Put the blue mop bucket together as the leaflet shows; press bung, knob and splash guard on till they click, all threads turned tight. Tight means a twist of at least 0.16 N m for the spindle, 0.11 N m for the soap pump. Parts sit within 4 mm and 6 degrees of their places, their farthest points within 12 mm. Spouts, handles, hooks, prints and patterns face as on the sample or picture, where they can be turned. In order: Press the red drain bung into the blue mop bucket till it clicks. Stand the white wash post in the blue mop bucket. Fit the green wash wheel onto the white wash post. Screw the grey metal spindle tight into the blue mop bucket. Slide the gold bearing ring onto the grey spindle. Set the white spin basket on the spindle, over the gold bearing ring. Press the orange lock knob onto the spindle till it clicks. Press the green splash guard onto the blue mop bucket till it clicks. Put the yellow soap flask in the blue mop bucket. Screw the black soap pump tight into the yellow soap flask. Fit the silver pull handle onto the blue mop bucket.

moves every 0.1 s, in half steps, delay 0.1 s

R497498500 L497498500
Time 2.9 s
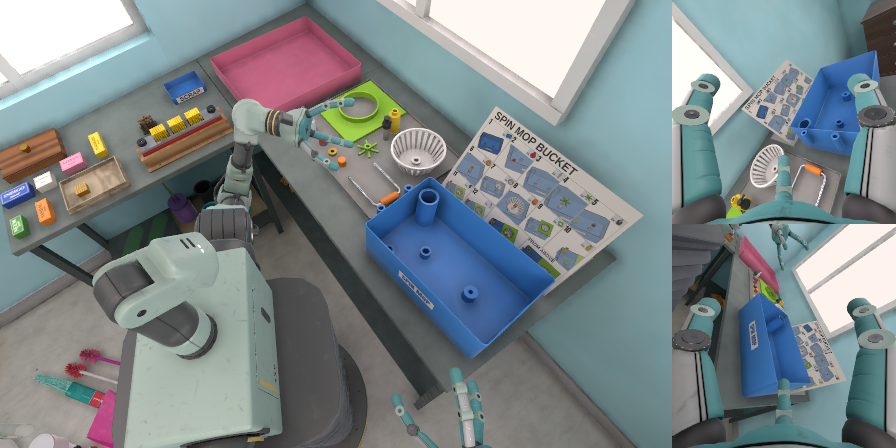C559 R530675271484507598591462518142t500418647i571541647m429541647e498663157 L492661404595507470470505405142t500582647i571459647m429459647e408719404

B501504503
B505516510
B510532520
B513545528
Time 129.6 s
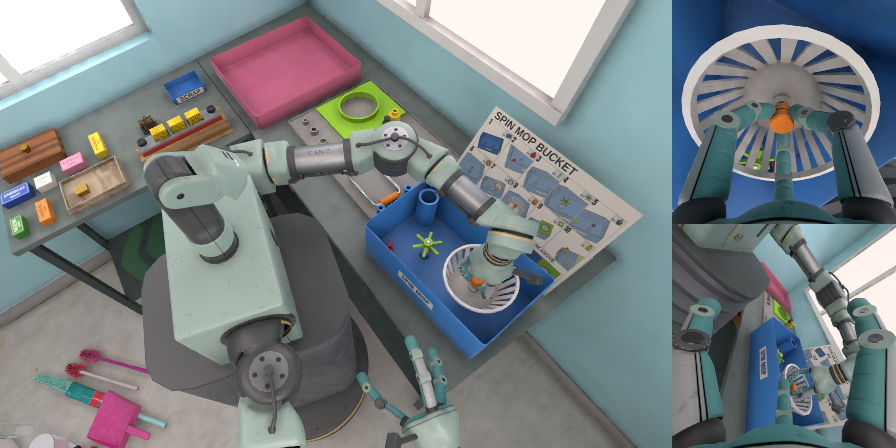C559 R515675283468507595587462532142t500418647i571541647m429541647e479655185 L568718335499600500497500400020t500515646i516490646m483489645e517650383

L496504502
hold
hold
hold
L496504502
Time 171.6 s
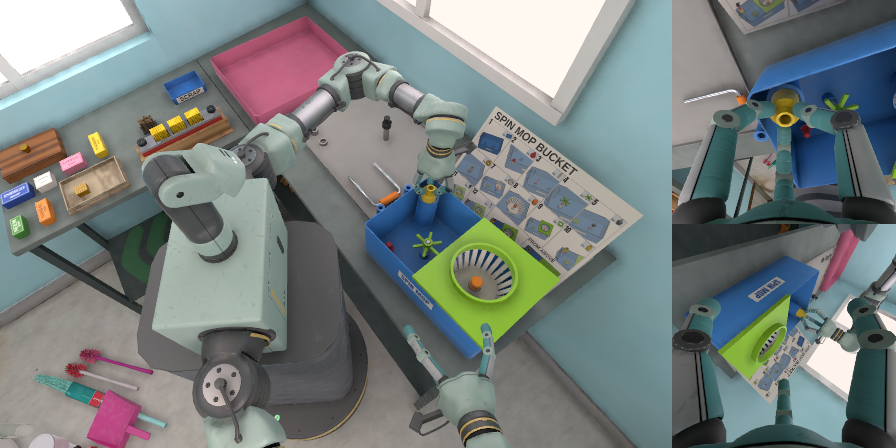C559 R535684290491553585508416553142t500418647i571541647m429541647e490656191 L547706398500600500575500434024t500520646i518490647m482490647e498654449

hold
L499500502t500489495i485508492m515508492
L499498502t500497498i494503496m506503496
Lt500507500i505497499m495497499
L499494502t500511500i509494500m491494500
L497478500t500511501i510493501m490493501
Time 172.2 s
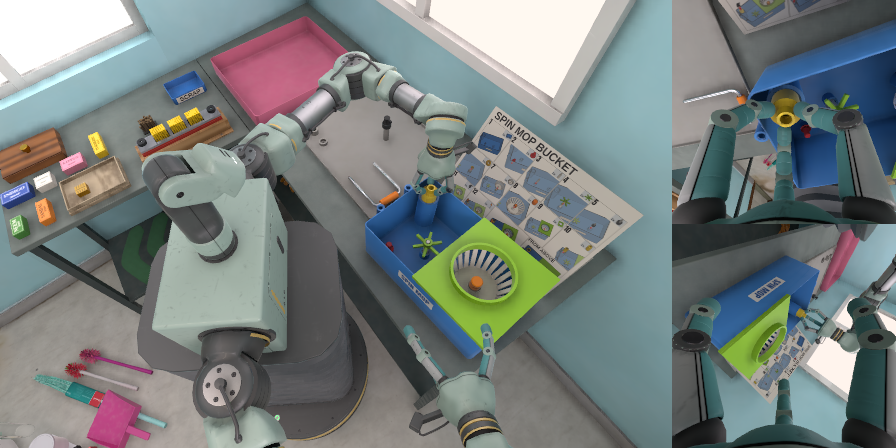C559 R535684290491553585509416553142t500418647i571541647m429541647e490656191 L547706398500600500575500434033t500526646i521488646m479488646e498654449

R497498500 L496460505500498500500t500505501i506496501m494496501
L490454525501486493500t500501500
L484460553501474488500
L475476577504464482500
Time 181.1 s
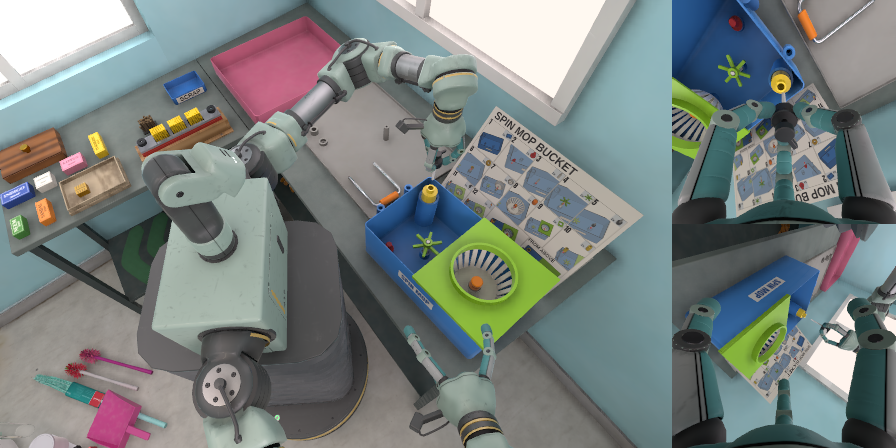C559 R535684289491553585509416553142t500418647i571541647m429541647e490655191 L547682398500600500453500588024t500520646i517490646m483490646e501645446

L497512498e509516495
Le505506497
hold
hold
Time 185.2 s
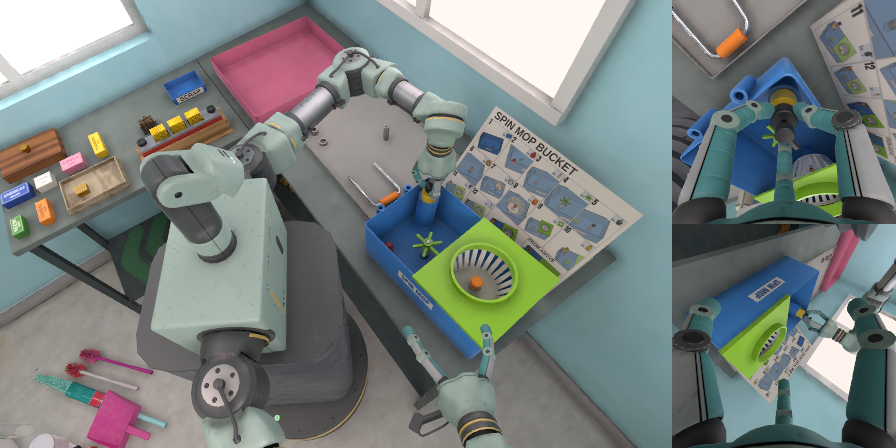C559 R535684289491553585509416553142t500418647i571541647m429541647e490655191 L547705398502600501595498531024t500520646i517490646m482491646e498651449

L498508503500632500500
L498508503502632501500
L498508503500634500500
L498508503500634500500
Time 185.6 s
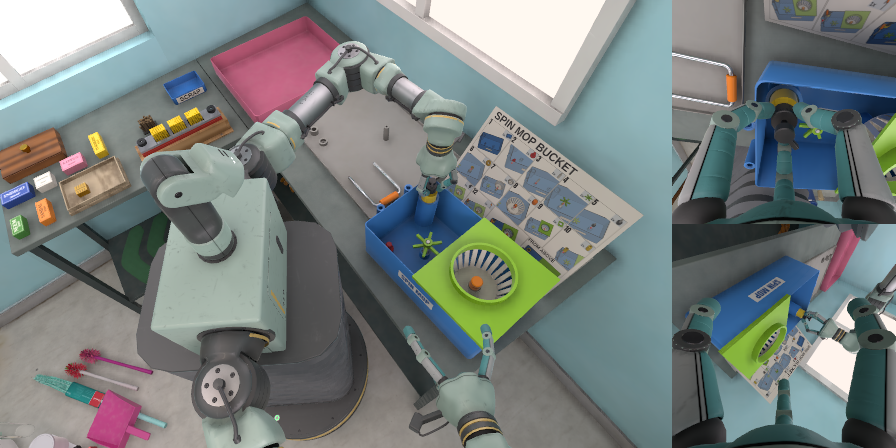C559 R535684290491553585509416553142t500418647i571541647m429541647e490655191 L547705398502600499589498455024t500520646i517490646m482491646e497647449

L498508503500632500500
L498508503502632501500
L499508502502632501500
L499508502500632503500
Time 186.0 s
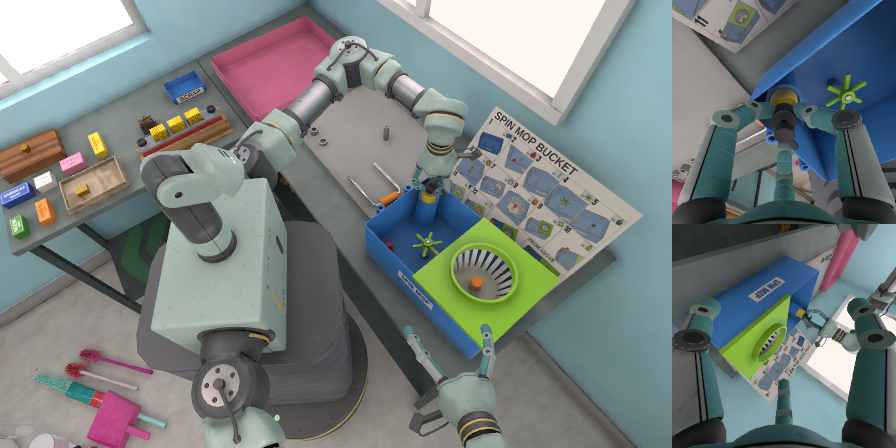C559 R535684290491553585509416553142t500418647i571541647m429541647e490655191 L547705398501600499541498409024t500520646i517490646m483491646e497645449

L499508502499632502500i485513491m518508491
L498508503499632502500
L496508502500632500500
L496508502500632500500
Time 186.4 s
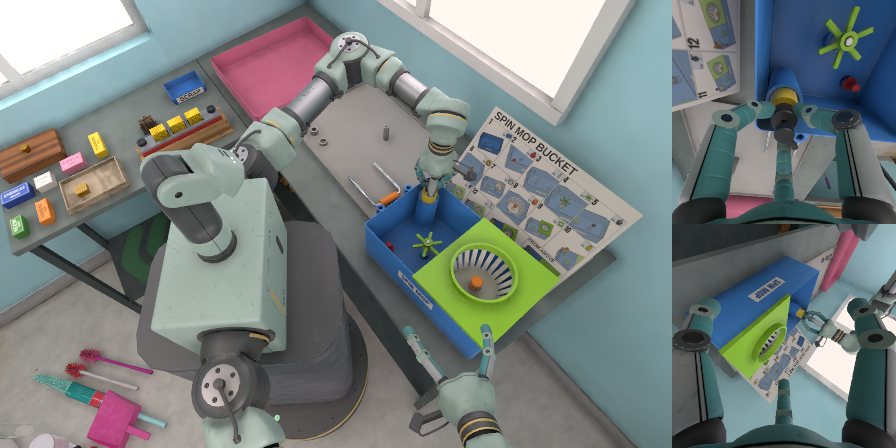C559 R535684290491553585509416553142t500418647i571541647m429541647e490655191 L547705398499600498456498410024t500520646i518491646m483490646e497641448

L497508500500632500500
L497508500500634500500
L499508502502626501500i483510491m516511491
L496508502502590501500
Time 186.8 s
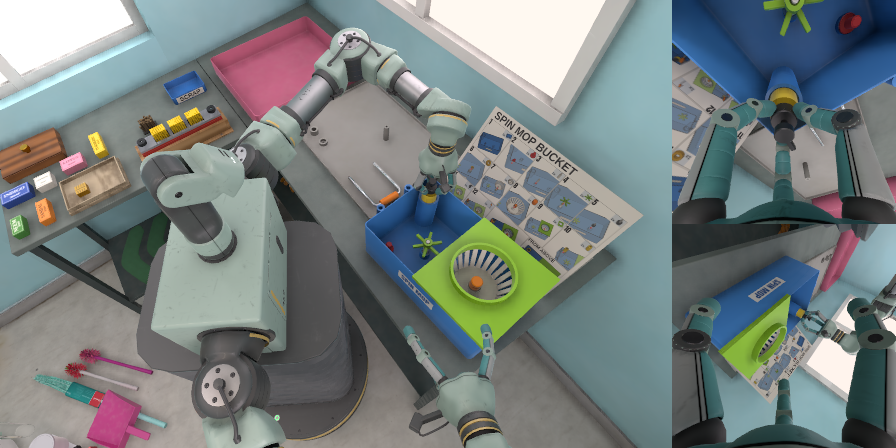C559 R535684290491553585509416553142t500418647i571541647m429541647e490655191 L547705398499600499406499467024t500520646i518492646m484489646e498638447

hold
Li482510491m515512492
hold
hold
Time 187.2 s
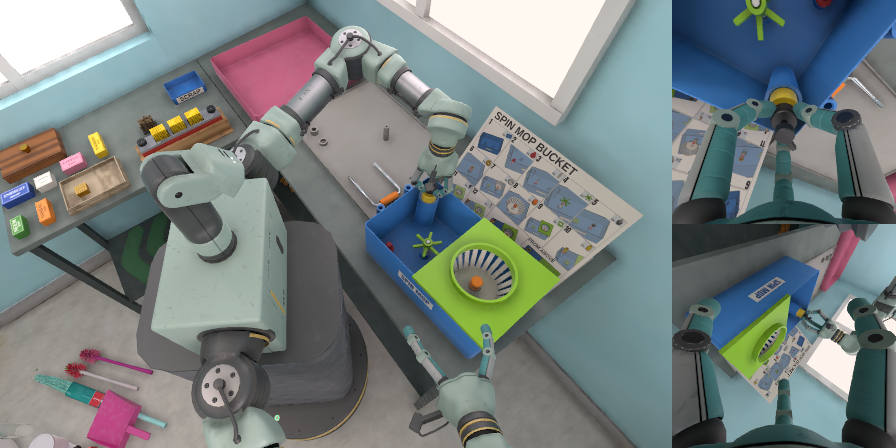C559 R535684290491553585509416553142t500418647i571541647m429541647e490655191 L547705398499600500401499486024t500520646i518491646m483489646e498637447

L498504503t500492497i491505496m508506496
L498502503t500501500i500501500m501500500
L496500502t500501500i501499500m499499500
L496498502500494500500t500502500i502499500m498499500
L497494500500458500500t500503500i503498500m497498500
L497490500500414500500t500506500i505496500m494497500
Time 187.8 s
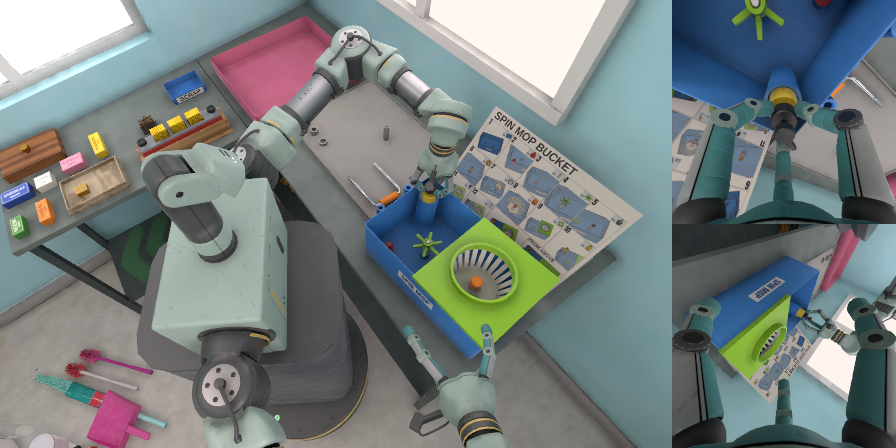C559 R536684290491553585509416553142t500418647i571541647m429541647e490655191 L547705398498600500401498484029t500523646i521490646m482488646e498637447

L497488500500382500500
L497488500501370498500i503497500m496499500
L497490500501368498500m497500500
L497490500501368498500t500501500
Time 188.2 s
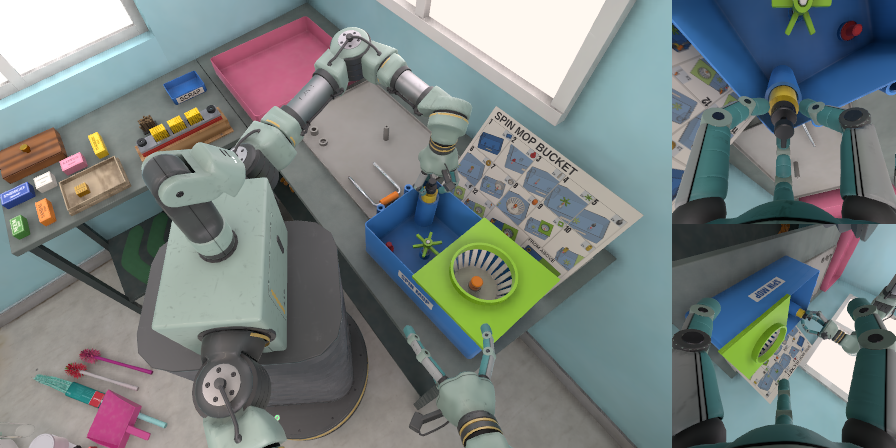C559 R535684290491553585509416553142t500418647i571541647m429541647e490655191 L547704398499600499433499426040t500528646i525486646m476486646e497639448

L497490500501368498500
L499490502501368498500
L497490500501368498500
L497490500501368498500
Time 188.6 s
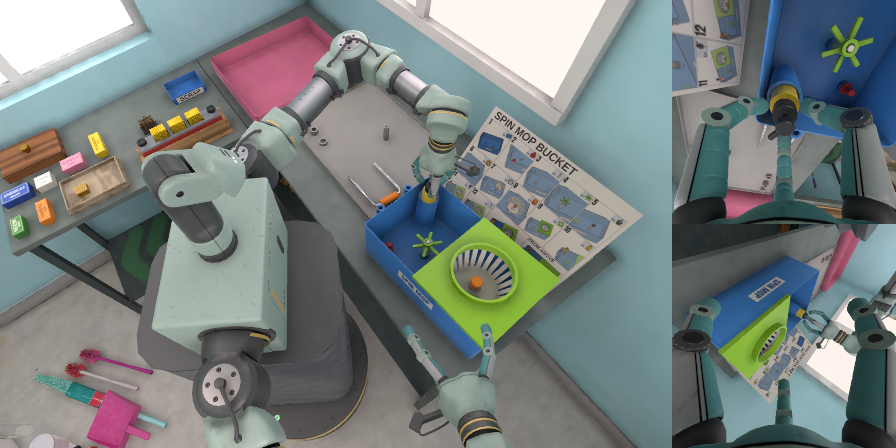C559 R535684290491553585509416553142t500418647i571541647m429541647e490655191 L547702398500600499505499400042t500529646i525486646m475486646e497642448

L497490500500368500500
L497490500500368500500
L499492502500368500500
L497496500502366501500
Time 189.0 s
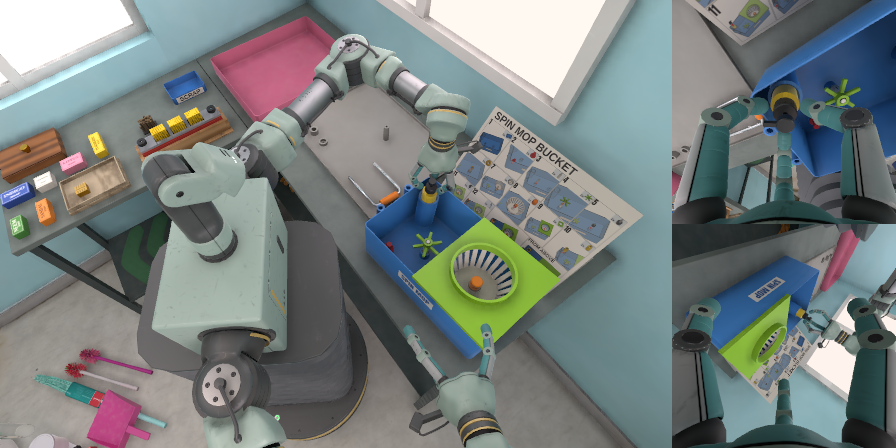C559 R535684290491553585509416553142t500418647i571541647m429541647e490655191 L547701398500600500574500433042t500529646i525486646m475486646e497644449

L497498500500366500500
L497498500500368500500
L497498500500368500500
L497498500500368500500
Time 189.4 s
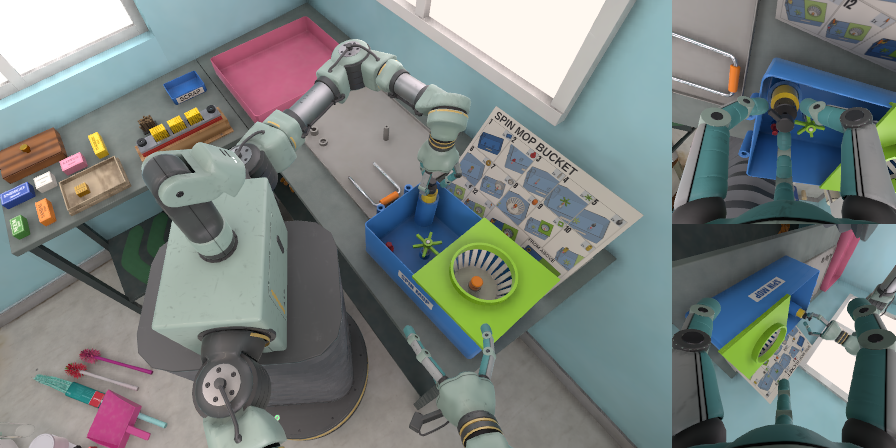C559 R535684290491553585509416553142t500418647i571541647m429541647e490655191 L547701398500600500600500506042t500529646i525486646m475486646e498648449

L497498500500368500500
L497498500500368500500
L497498500500368500500
L498498499500368500500
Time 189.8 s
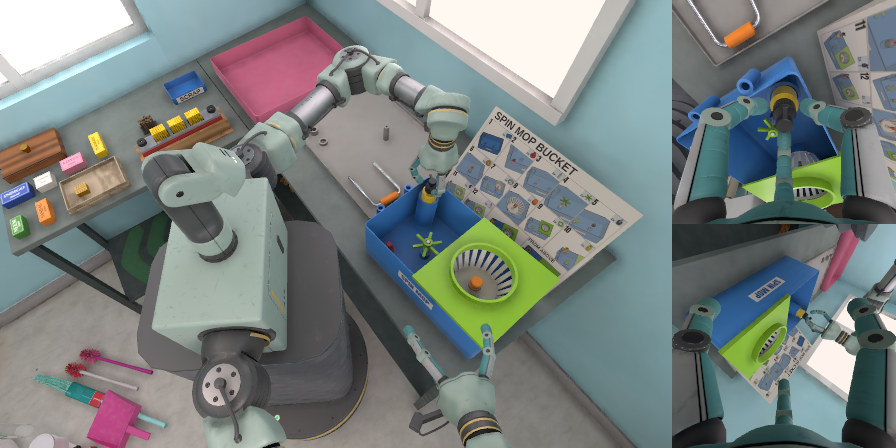C559 R535684290491553585509416553142t500418647i571541647m429541647e490655191 L547701398500600500566500575042t500529646i525486646m475486646e499652449

L498498499500368500500
L498498499500368500500
L497498500500368500500
L497498500500368500500
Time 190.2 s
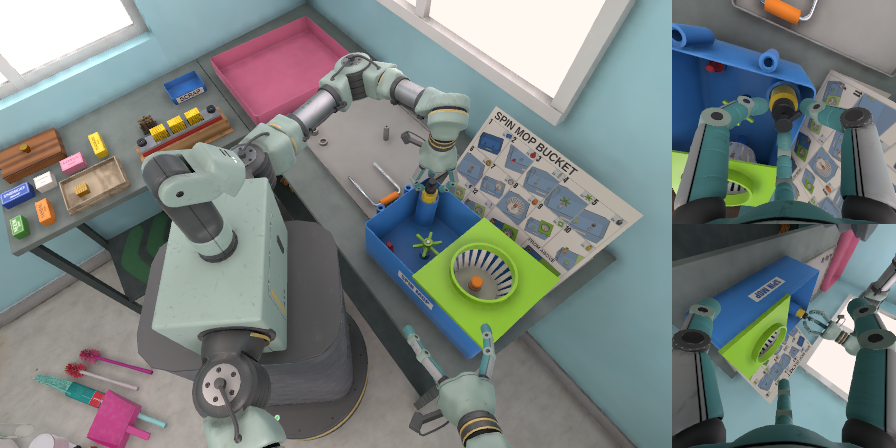C559 R535684290491553585509416553142t500418647i571541647m429541647e490655191 L547701398500600500493500600042t500529646i525486646m475486646e499656448

L497498500500368500500
L498498499500374500500
L498498499500412500500
L497498500500454500500
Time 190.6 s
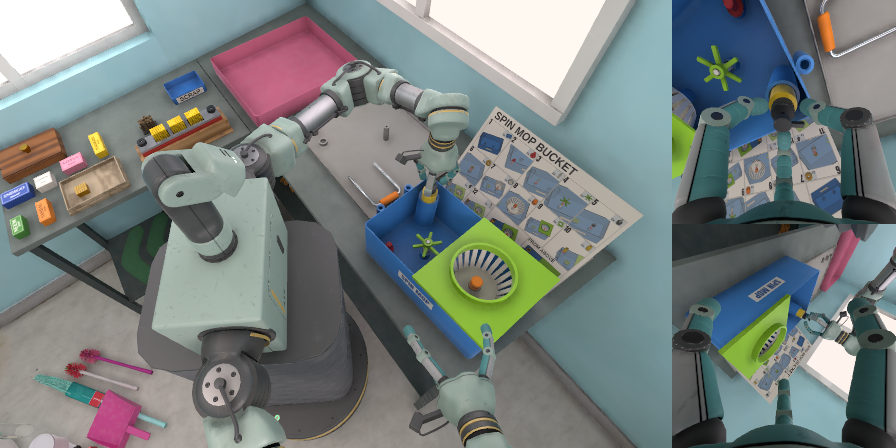C559 R535684290491553585509416553142t500418647i571541647m429541647e490655191 L547701398500600500431500573042t500529646i525486646m475486646e500660448

hold
hold
hold
Rt500501500
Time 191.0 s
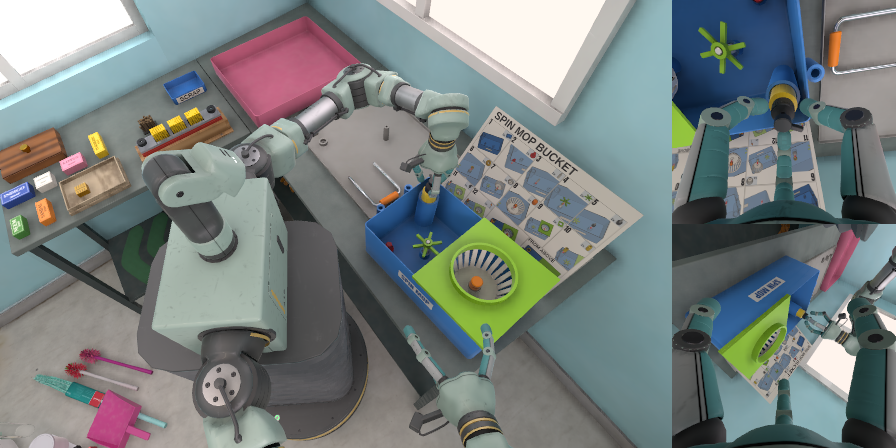C559 R535684290491553585509416553142t500418647i571541647m429541647e490655191 L547701398500600500418500558042t500529646i525486646m475486646e500661447

Rt500517507i493496504m507496504
Rt500550510i476489509m523487509
Rt500579501i456478510m542475510
Rt500592478i456479506m542475506
Ri463481500m536479500
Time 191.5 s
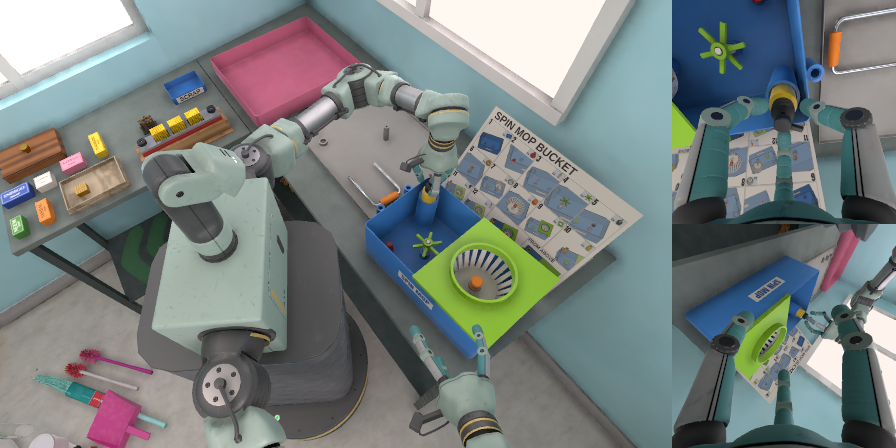C559 R535684290491553585509416553084t500467657i550531655m449529655e490655191 L547701398500600500418500558042t500529646i525486646m475486646e500661447

Rt500531483
Ri493496499m507496499
Rt500499500i497498497m503498497
Rt500490506i496496486m505497486
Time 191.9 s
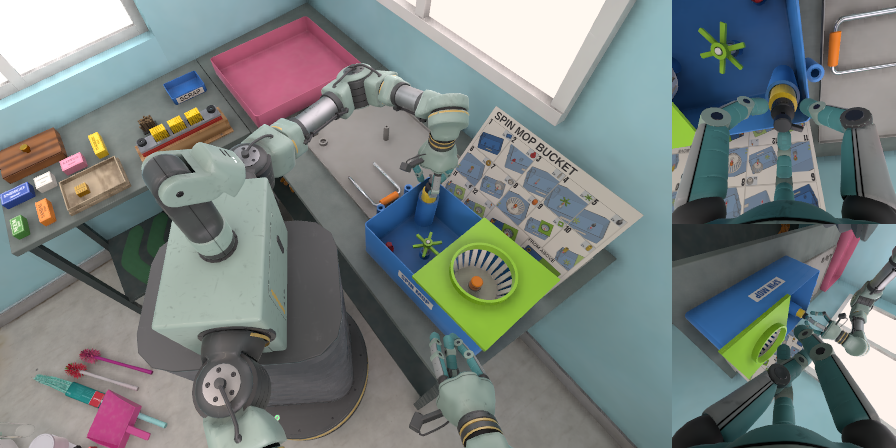C559 R535684290491553585509416553030t500529634i515513656m483509656e490655191 L547701398500600500418500558042t500529646i525486646m475486646e500661447

Rt500476513i498495467m504498467
Rt500477511i502497459m500501459
Rt500480508i507502469m494504469
Rt500485507i502504481m497505481
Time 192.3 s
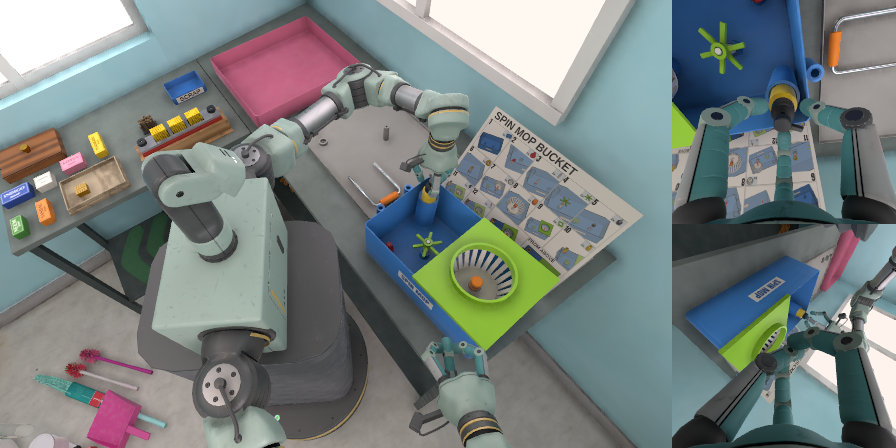C559 R535684290491553585509416553011t500512643i513506621m487506621e490655191 L547701398500600500418500558042t500529646i525486646m475486646e500661447

Rt500493502i504503497m497503494
Ri502502497m498501498
R498498503 Lt500497500i497501500m503501500
R501498521i500500498m499500499 L500498500t500496500i496502500m504502500
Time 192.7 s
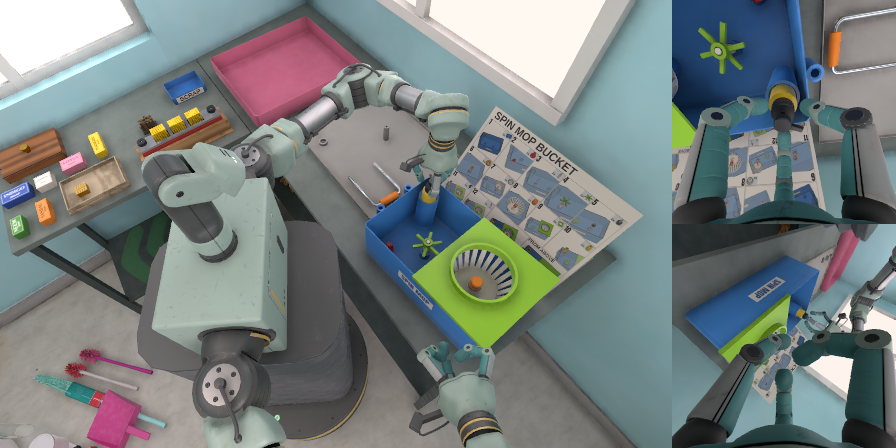C559 R535684290491553585509416553009t500500647i516510609m484509609e490655191 L547701398500600500418500558042t500529646i525486646m475486646e500661447

R507500543500500497500 Lt500496500i496502500
R513504577498500496500 Lt500496500i496502500m504502500
R520506600499500494500 Lt500496500i496502500m504502500
R523506620499500494500 Lt500496500i496502500
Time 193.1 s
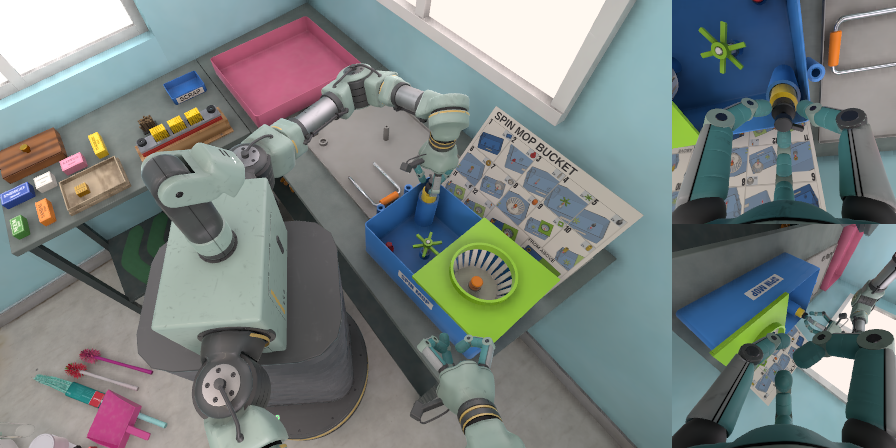C559 R537684296492553584508416554009t500500647i516510608m483509608e494655194 L547701398500600500418500558033t500524646i521488646m479488646e500661447

R525506627498500493500 L497498500t500496500i496502500m504502500
R523506630498500493500 Lt500496500i496502500m504502500
R523508630498500493500 Lt500496500i496502500m504502500
R521510629501500493500 L498504499t500496500i496502500m504502500
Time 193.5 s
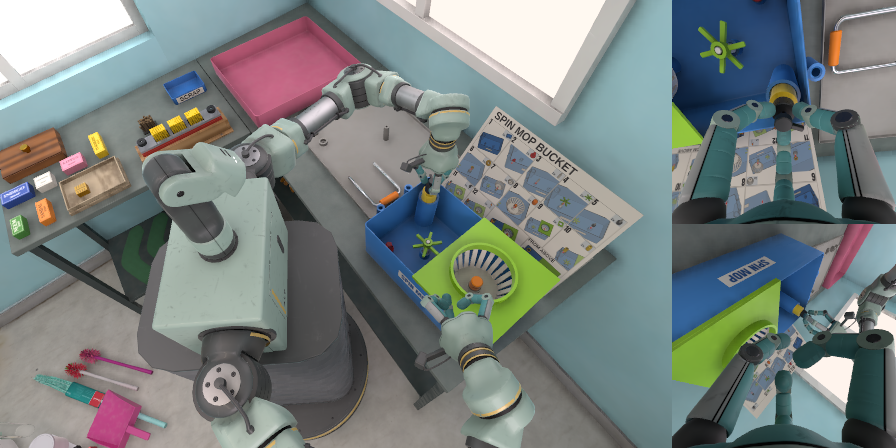C559 R542686320493554584504416555009t500500647i516509608m483509608e514653211 L547701398500600500418500558021t500518646i516491647m484490646e500661447

R521510629501500493500 L498508499500506500500t500496500i500501500m504502500
R519512622499500494500 L497510500500542500500t500496500m504503500
R518512616498500493500 L497508500500586500500t500495500m504503500
R516518609498500493500 L497510500500618500500t500495500m505503500
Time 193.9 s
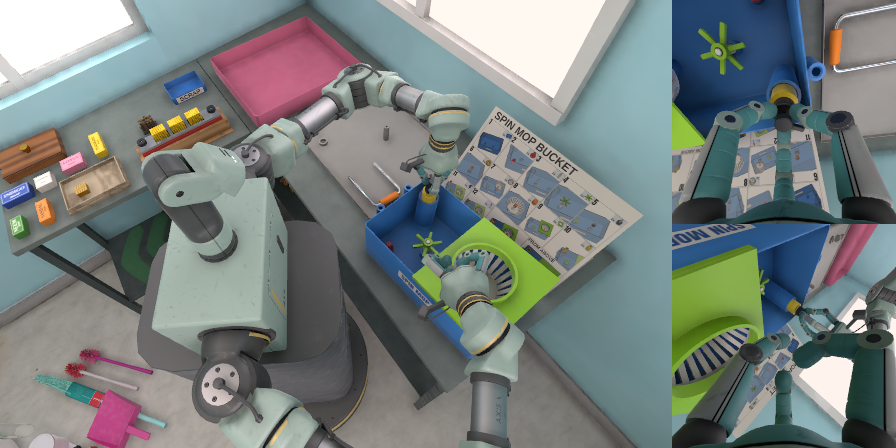C559 R546689342495555583501417555009t500500647i516509608m483509608e526652229 L547701398500600500426500567017t500515647i516491647m486492647e500660447

R512518604 L497510500502630501500t500494500
R509520586 L496510499502632501500t500493499m506504499
R505516565500500497500 L497512498500632503500t500498499m507505499
R502510537 L497512498500632503500
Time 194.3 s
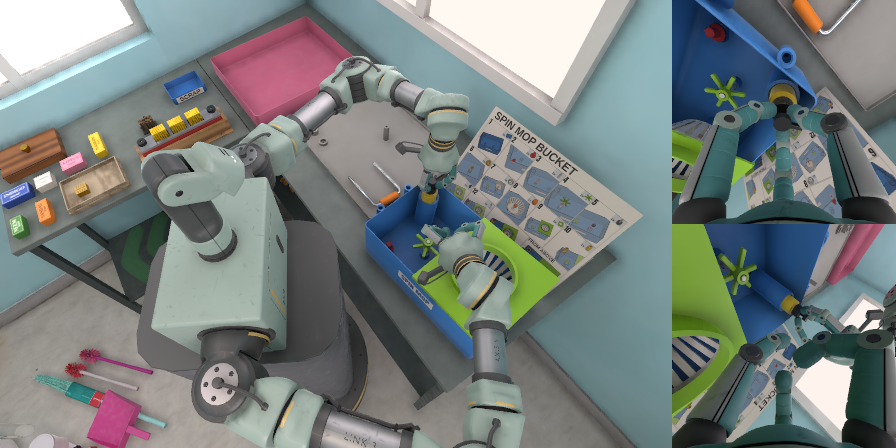C559 R548692359496556583499417556009t500500647i516509608m483509608e532652244 L547701398501600500492500600015t500512648i516491647m487491648e499655448

L496512499500632503500i499500500m508506498
L494512501502632501500
L494512501502634501500m508505498
L495512503502634501500t500497499i497501499m505503498
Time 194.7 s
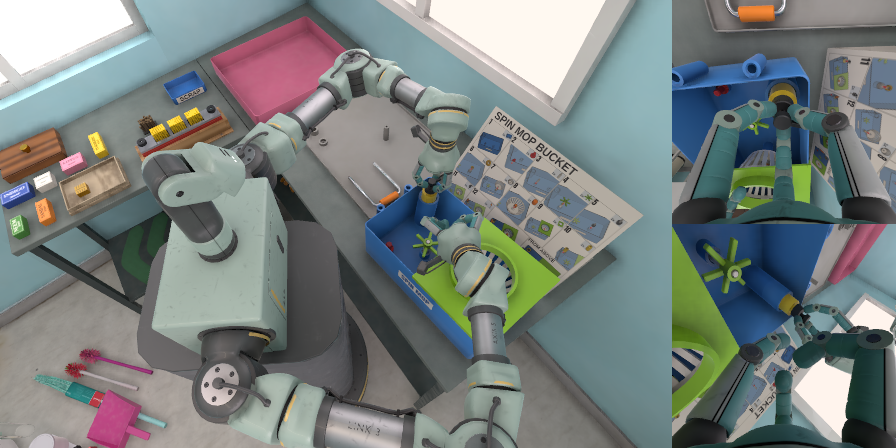C559 R549693362496556583498417556009t500500647i516509608m483509608e533651246 L547701397501600500564500576015t500513647i517491647m488493649e499651448

R497498500 L495514503502632501500t500494497i493503497m509506495
L496514505502632501500t500490495i489506494m513508492
L496512505502632501500t500489495i487507494m516509491
L498512506502632501500
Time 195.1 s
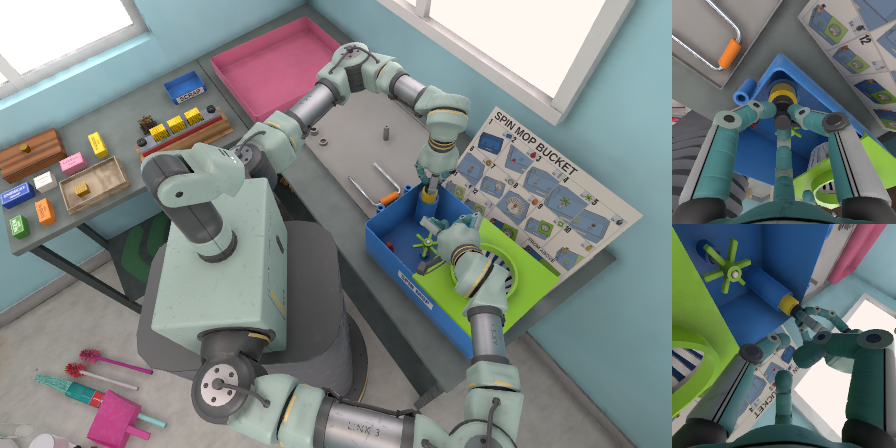C559 R548693362496556583498417556009t500500647i516509608m483509608e533651246 L547701397501600499600499508014t500513647i516491647m488493648e498647449

L499512504502632501500
L499512504503632500500
L499512504503632500500
L499512504501632498500
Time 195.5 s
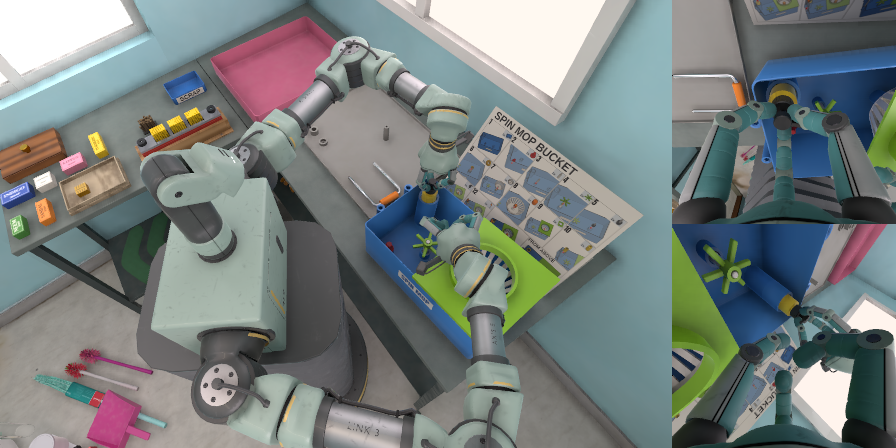C559 R548693362496556583498417556009t500500647i516509608m483509608e533651246 L547701397500600499583500444014t500513647i516491647m488493648e498644448

L500512503501632498500
L500512503500634500500
L500512503500634500500
L500512503500634500500
